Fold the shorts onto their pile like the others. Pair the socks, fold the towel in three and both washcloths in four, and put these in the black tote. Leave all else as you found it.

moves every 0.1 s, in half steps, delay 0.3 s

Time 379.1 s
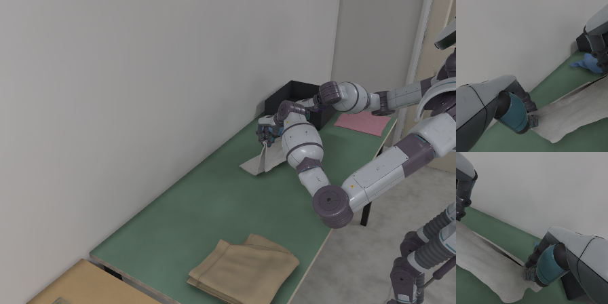C531 R577723674490599511434486574001t520540654i530562655m503560655e689714711 L536724637490599511566515426000t521457654i530437655m508438654e577708504

R525524473506500506500e518516495 L521526474506500506500
R531520467507500507500e517516493 L527522468506500506500
R535520462509500506500e516518492 L532520462507500507500
R537518461509500506500e513518491 L535516459507502507500
R535520462509500506500e513518491 L534518458507500507500
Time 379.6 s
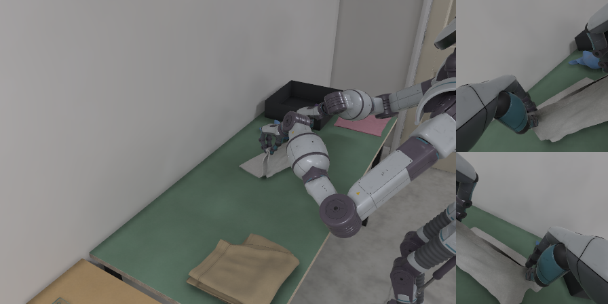C531 R581730670486598515435479573000t520540654i530562655m503560655e693717710 L539731633487598515565520427000t521457654i530437655m508438654e582711497

R533522463509500506500 L533520459507500507500
R531524467509500506500 L530524463510500508500
R529526468509500506500 L529526464510500508500
R531530467510500508500 L530528466510500508500
R529530468510500508500e513516491 L530530466510500508500
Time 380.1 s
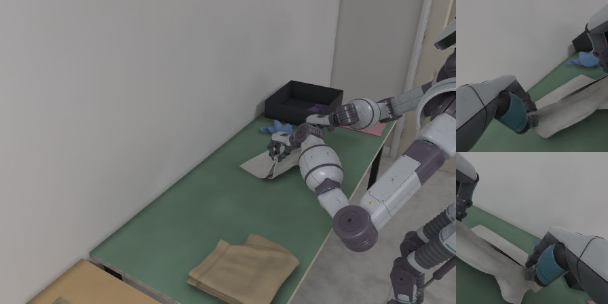C531 R589734661480595522437470571000t520541654i530562655m503560655e696722708 L547735624481596521564529429000t521457654i530437655m508438654e590712483

R529532471512500507500e513514491 L530532466509502511500e542498448
R529532471513500508500e512516489 L527532468509500511500e543498449
R528534469511500509500e514520486 L527534468511500509500t505461483e548504453
R526536471511500509500 L528536469511500509500
R527536472511500509500e524532474 L525536469512500511500
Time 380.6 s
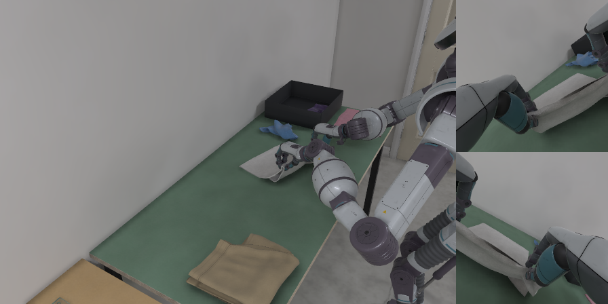C531 R596741653473592530439460568000t520541654i530563655m503560655e700726705 L554742616473592530561540431000t521457654i530436655m508438654e600713469

R527538472513500508500e538544463 L524536472512500511500
R527540472513500508500e545552456 L524538472512500511500
R524538474514500510500e549550455 L524536472512500511500
R523538477512500511500e551548454 L521538474511500509500
R520532479511500509500e550542457 L519532478509500511500
